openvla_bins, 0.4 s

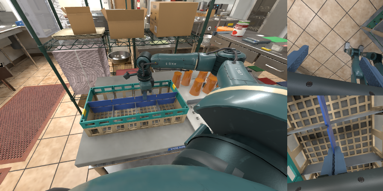R 5 8 601, 1 74 67, -17 -66 73, 2. L -554 258 104, 0 74 67, 77 -43 48, 110. Base. Head -40 42. Camera 518, 0 -74 -67

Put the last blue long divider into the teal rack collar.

127 128 128 129 127 127 35 128 128 128 128 128 128 255 128 128 128 128 128
